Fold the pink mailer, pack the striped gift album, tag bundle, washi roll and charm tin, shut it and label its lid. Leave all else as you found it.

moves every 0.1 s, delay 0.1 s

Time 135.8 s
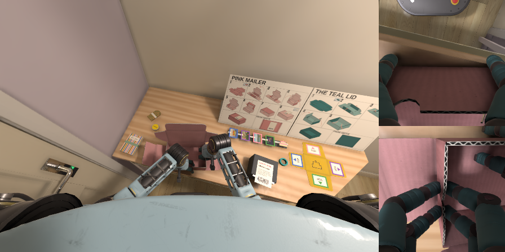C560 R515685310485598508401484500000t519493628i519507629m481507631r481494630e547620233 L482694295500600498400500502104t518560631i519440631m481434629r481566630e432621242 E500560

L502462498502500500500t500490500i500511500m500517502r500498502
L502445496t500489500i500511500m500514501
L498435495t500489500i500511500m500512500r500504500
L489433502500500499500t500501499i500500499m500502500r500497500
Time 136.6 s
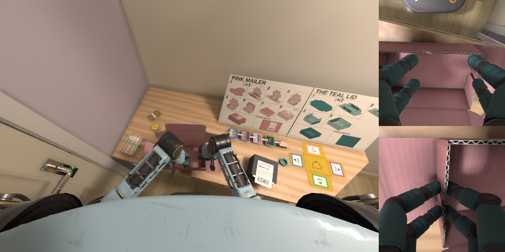C560 R515685309484598508401484500000t519494628i519507629m481507631r481494630e546620232 L478665296502600500400502502056t518537631i519466631m481464631r481549633e426620239 E500560

L432493517e464493497
L428505514500500501500r500490500e461490493
L426511512500500502500t500491499i500514498m500514498r500489500e461488491
L425513511500500503500t501500500i500500501m500499500r500495500e463486491
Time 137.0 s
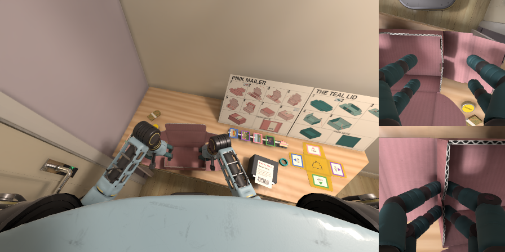C560 R515684309485598508401484500000t519494628i519507629m481507631r481494630e547620232 L458661303505600500400505502060t518538631i519462631m481462631r481543631e416618238 E500560

L425514511500500503500t500502500i500498500m500498500e465485492
L426515510501500503500e468485493
L429519510501500503500e473486494
L444532507
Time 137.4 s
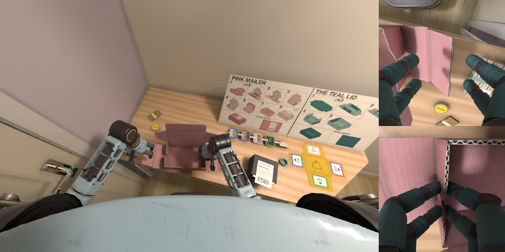C560 R515685309485598508401484500000t519494628i519507629m481507631r481494630e547620232 L435665306502600499400502502058t519538631i519464631m481463631r481538631e405614236 E500560

L464541504
L494531501500500499500
L520510499500500495500
L535492499500500491500
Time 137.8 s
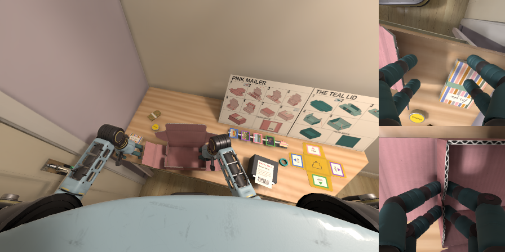C560 R515685309485599508401485500000t519494628i519507629m481507631r481494630e547620232 L421676308501600500400501502060t519538631i519462631m481462631r481538631e402612235 E500560

L539483499500500487500
L541484499500500485500
L542486499500500485500
L543489498500499486500i500498501e517508499
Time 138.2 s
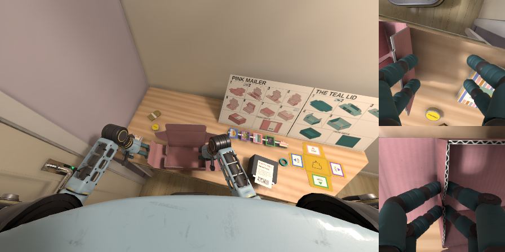C560 R515685309485598508401485500000t519494628i519507629m481507631r481494630e547620232 L432673308513599499401513502059t519538631i519463631m481462631r481538631e404613235 E500560

L544491498500499489500e519509500
R501503497 L545493498500500495500e521509503
L546496498500500501500i500498500
L545500498500500507500
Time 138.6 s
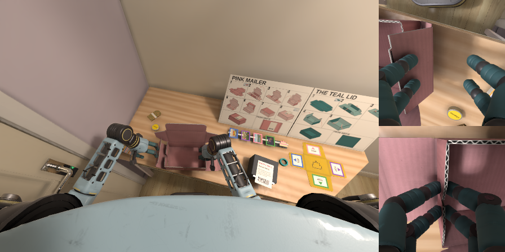C560 R515685309485599508401485500000t519494628i519507629m481507631r481494630e547620232 L446670308525597499403525501059t519538631i519463631m481462631r481538631e409616235 E500560

L542505498500500510500i500497500
L536509499501500513500
L530512499501500514500
L521510499501500511500
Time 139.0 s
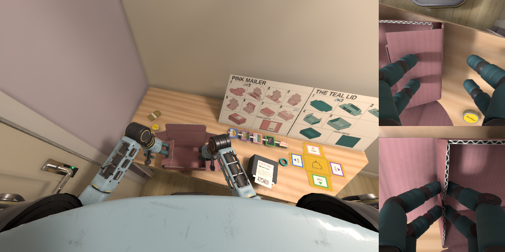C560 R515685309485598508401485500000t519494628i519507629m481507631r481494630e547620232 L458671308516599499401516502061t519538631i519461631m481462631r481538631e416618239 E500560

hold
hold
hold
hold
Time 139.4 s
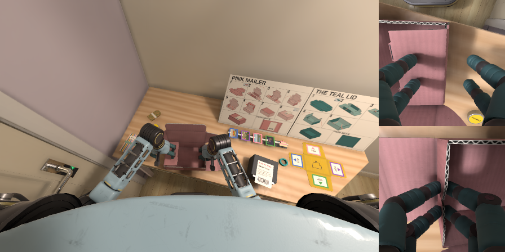C560 R515685309485598508401485500000t519494628i519507629m481507631r481494630e547620232 L463673308507600500400507502060t519538631i519462631m481462631r481538631e420619242 E500560

hold
L506510500500501504500t500495500i500504500m500505500r500495500
L511519501500502507500i500505500
L511525501500502507500t500495500m500505500r500495500
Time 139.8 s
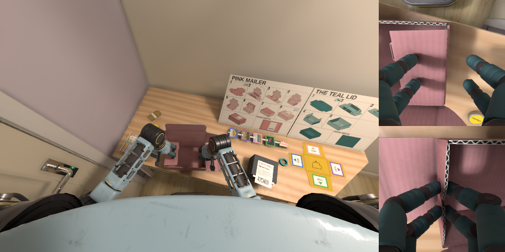C560 R515685309485598508401485500000t519494628i519507629m481507631r481494630e547620232 L464674308506600500400506502057t519536631i519463631m481464631r481537631e421619242 E500560

L508525500t500495500i500505500m500505500r500495500
L504522499t500495500i500505500m500505500r500495500
L502520499501500501500t500495500i500505500m500504500r500495500
L500518499t500495500i500505500m500498501r500495500
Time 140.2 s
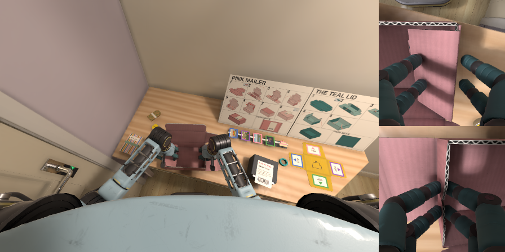C560 R515685309485598508401484500000t519494628i519507629m481507631r481494630e547620232 L466682308501600500400501504045t519530631i519469631m481473630r481531631e424620245 E500560

L498516499t500495500i500505500r500495500
L497515499t500495500i500505500m500495501r500495500
L496513499t500495500i500505500r500495500
L495511499t500495500i500499500r500495500
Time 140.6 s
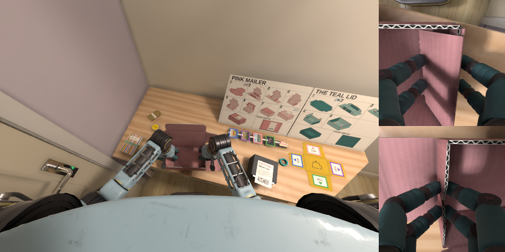C560 R515685309485598508401484500000t519494628i519507629m481507631r481494630e547620232 L466687308500600500400500503034t519524631i519474631m481472631r481526631e424620245 E500560

L495508499t500495500i500497500r500495500
L495507499t500495500r500495500
L496505499t500495500i500498500r500495500
L496504499t500495500r500495500
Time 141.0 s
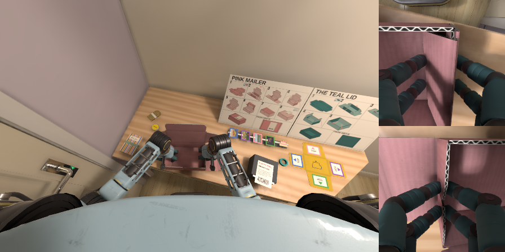C560 R515685309485598508401484500000t519494628i519507629m481507631r481494630e547620232 L464689308500600500400500503028t519518631i519474630m481471631r481520631e424620245 E500560

L496503499t500495500r500495500
L495503499t500501500i500499501r500495500
Li500499501r500495500
L496502499r500495500
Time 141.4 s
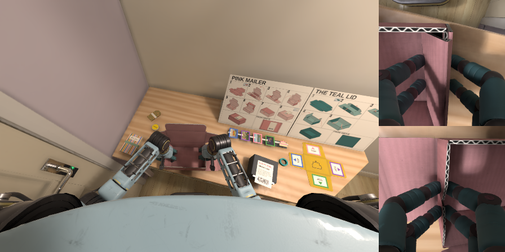C560 R515685309485598508401484500000t519494628i519507629m481507631r481494630e547620232 L463690308500600500400500503026t519515631i519473630m481471631r481514631e423619245 E500560

Lr500495500
L498502499r500494500
Lt500497499i500504499m500505499r500495498
L499504499t500491497i500515497m500515497r500486493
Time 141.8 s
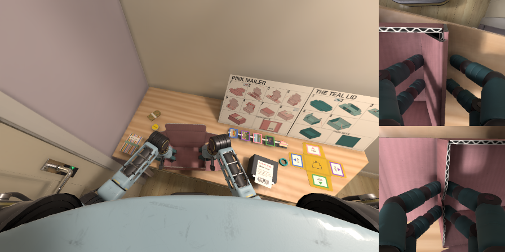C560 R515685309484598508401484500000t519494628i519507629m481507631r481494630e547620232 L462690308501600500400501503029t519517631i519471631m481470631r481510632e423619245 E500560

L499506499t500485494i500524493m500525493r500478488
L500507499t500486493i500526491m500526491r500476486
L500507499t500491496i500523492
Lm500520492
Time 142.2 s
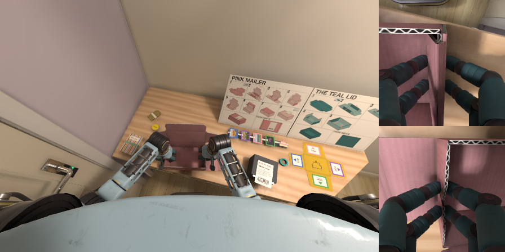C560 R515685309485598508401484500000t519494628i519507629m481507631r481494630e547620232 L462691309500600500400500503014t519508627i519478629m481477630r481507629e423619245 E500560

L501506499i500520493m500520493r500480489
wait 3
L501503499t500496498i500510497m500510497r500489495
L502500499t500500501i500499500m500499500r500500501
L502499499t500502500i500498500m500498500r500502500
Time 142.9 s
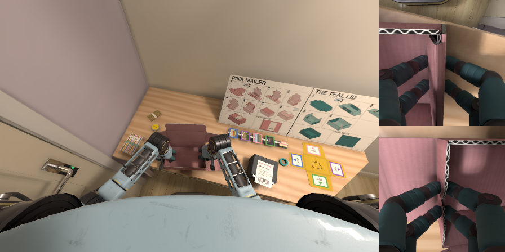C560 R515685309485598508401485500000t519494628i519507629m481507631r481494630e547620233 L462691309500600501400500503014t519508627i519478629m481477630r481507629e423619245 E500560

L502497499t500504500i500496500m500496500r500504500
L502496499t500515501i500490501m500490500r500517500
L503494499t500527502i500479501m500480500r500529500
L503494499t500523502i500477501m500479500
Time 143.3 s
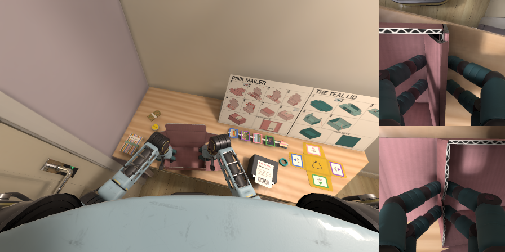C560 R515685309485598508401484500000t519494628i519507629m481507631r481494630e547620232 L463690308500600500400500503025t519514628i519473629m481472630r481513630e423619245 E500560

L504494498t500513502i500479500m500488501r500515501
L504494498i500489500m500497501r500504501
L504493498i500501501
L504492499503500500500i500509500m500503500
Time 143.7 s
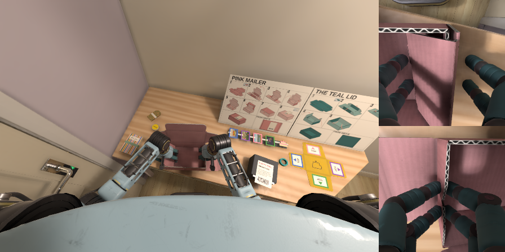C560 R515685309485598508401484500000t519494628i519507629m481507631r481494630e547620232 L464689308500600500400500504070t519536631i519450631m481454631r481537631e423619245 E500560

L504491499506500500500i500513500m500503500
L504489498511500500500i500512500e496501483
L504488497515500500500i500511500
L504488496518500500500i500511500m500502500
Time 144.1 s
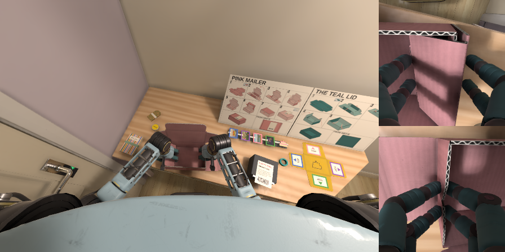C560 R515685309484598508401484500000t519494628i519507629m481507631r481494630e547620232 L465686308500600505400500503063t519536631i519457631m481457631r481536631e422620242 E500560

L504487495519500499500i500511500m500504500
L504487496520500499500i500511500m500507500
L504487495519500499500i500511499m500506500
L503488496519500499500
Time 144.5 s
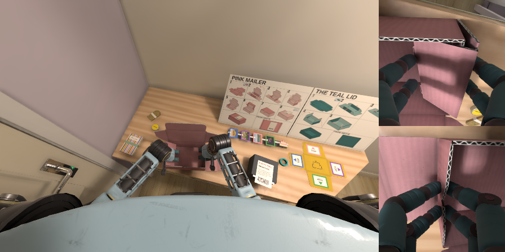C560 R515685309484598508401484500000t519494628i519507629m481507631r481494630e546620232 L466682308501597524400500503059t519536631i519461631m481460631r481536631e419619234 E500560

L503489496517501499500i500509499
L502492496513501500500i500508499
hold
L500497498503500500500i500505499r500499499
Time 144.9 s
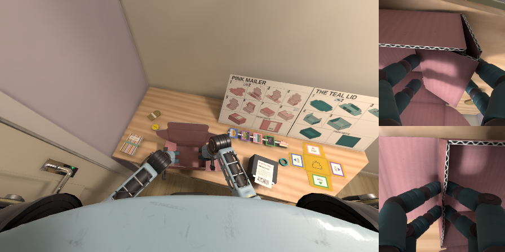C560 R515685309484598508401484500000t519494628i519507629m481506630r481494630e547620232 L467679307502591541400500503054t519536631i519466631m481464631r481537632e416617228 E500560

Lt500500499i500504499
hold
L500500499i500502500
L500500499500500501500i500501500
R499504497 L500501499500500504500
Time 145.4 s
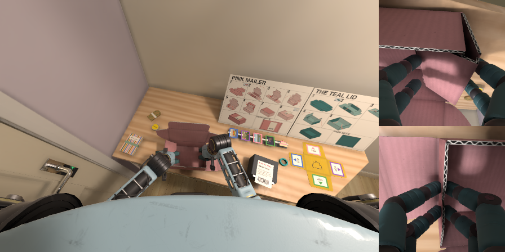C560 R515684309484598508401484500000t519494628i519507629m481506630r481494630e547620232 L468678307502590544400500503053t519537631i519468631m481464631r481537631e416617227 E500560

R499505497 L501502499501500508500t500500501i500501500r500498500
R498506498 L502503500501500511500i500499500
R498506498 L502503499501500513500
L502503499500500512500
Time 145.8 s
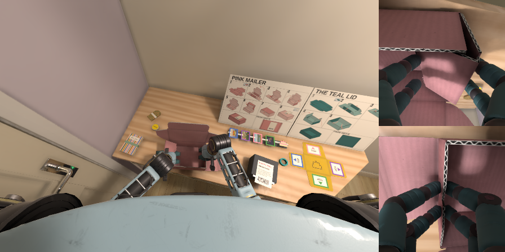C560 R515685309485598508401484500000t519494628i519507629m481506630r481494630e547620232 L468679307496590544400494503054t519537631i519467631m481464631r481537631e418618228 E500560

R498505498497500500500 L502502500500500511500i500499501
R498505498 L501501500i500499501
Li500498501
L500500500500500502500i500499500
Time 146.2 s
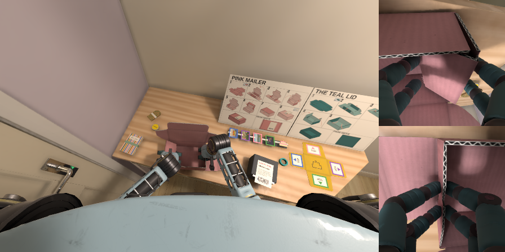C560 R514685309485598508401485501000t519494628i519507629m481506630r481494630e546620233 L468680307486589544402483503055t519537631i519465631m481464631r481536631e422619230 E500560

Li500499500
hold
hold
hold
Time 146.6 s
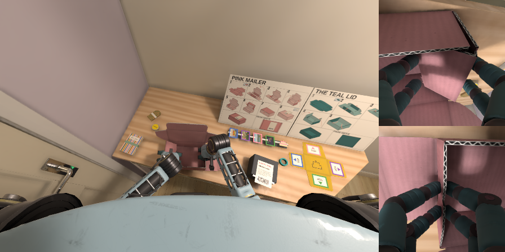C560 R514685309485599508401485501000t519494628i519507629m481507630r481494630e546620233 L468680307484588544402481503057t519537631i519464631m481464631r481536631e423619230 E500560

hold
L501499500
Lr500498500
Li500500499
hold
L500500501
hold
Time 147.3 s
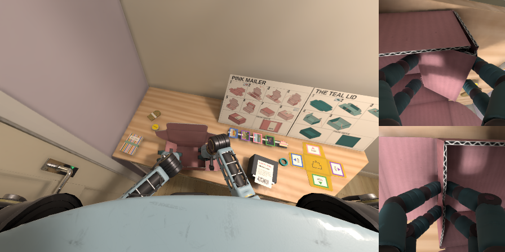C560 R514685309485599508401485501000t519494628i519507629m481507630r481494630e546620233 L468679307484588544402481503057t519537631i519464631m481464631r481536631e423619230 E500560

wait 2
R499505498 L500499503501497500500t500498500i500503501m500503500r500496500
L499499506503495500500t500492499i500512499m500512499r500488499
R498505498 L499498510505492500500t500486497i500522496m500522496r500478496
R498505498 L499498514507491501500t500483496i500527493m500526493r500473493
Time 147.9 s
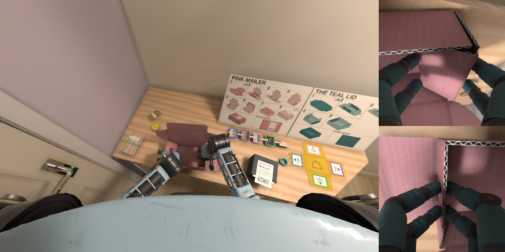C560 R514685309485599508401485501000t519494628i519507629m481506630r481494630e546620233 L468679308484588544402481501053t519534631i519466631m481467631r481534631e423619231 E500560

L501498515510495501500t500491498i500515497m500513496r500484496
L504498515512499500500t500490499i500505500m500506499r500486497
L507499511510502500500t500493500i500495503m500496502r500493499
L507499507507502500500t500495500i500491503m500493503r500497500
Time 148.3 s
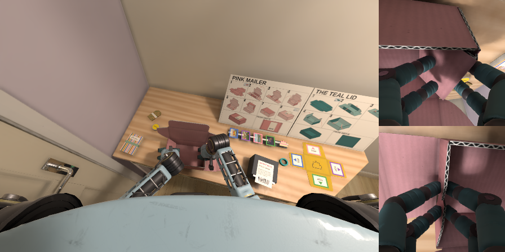C560 R514685309485599508401485501000t519494628i519507629m481506630r481494630e547620233 L467679312479584551402480492027t519528630i519485627m481487626r481523630e426620231 E500560

Lt500496500i500491503m500492503r500499500
Lt500496500i500492502m500493502r500501500
R500505497 Lm500494502r500501500
Lt500495500m500495501
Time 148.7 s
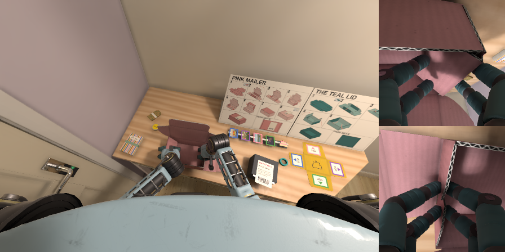C560 R514685309485599508401485501000t519494628i519507629m481506630r481494630e546620233 L467678314480581556402480493038t519531631i519477630m481480630r481526631e425620231 E500560

Lt500495499
Li500498500m500497500r500499500
hold
R501505497 L503502497499501499500i500498500
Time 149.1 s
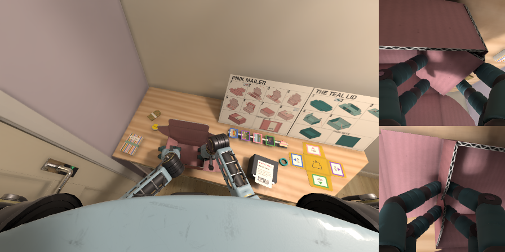C560 R514685309485599508401485501000t519494628i519507629m481506630r481494630e546620233 L468678314480580556402480493042t519533631i519475631m481476631r481528631e425620231 E500560

R502505497 L502505493497502499500m500499500r500499499
R503505497 L501507488495503499500
R504505497 L500507485494504500500t499495499
R504505497 L500507484494504500500r500499500
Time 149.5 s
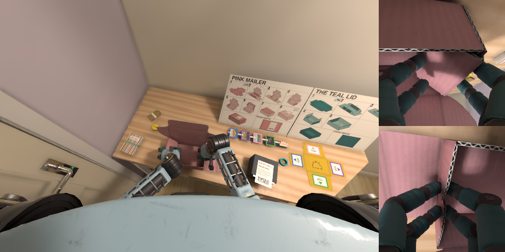C560 R514685309485599508401485501000t519494628i519507629m481507630r481494630e546620233 L467679313481582554402481495044t519532631i519473631m481474630r481529631e424619231 E500560

R504505497 L499506486495503500500t500496500
L499505490
L500503494498501500500r500498500
L500502495
